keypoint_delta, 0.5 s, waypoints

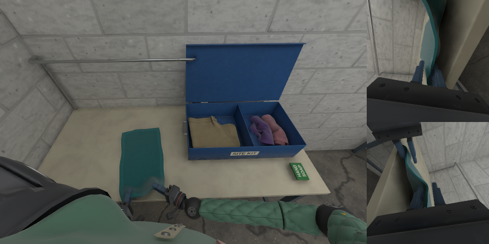R -136 781 259, -89 3 46, 0 -100 7, 22. L -271 829 247, -4 17 98, 0 98 -17, 20. Base. Head 20 49. Camera 862, 0 76 66, 100 0 0

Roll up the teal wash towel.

R525498455499499500499499500 L502495444501496502501505500 B500500500
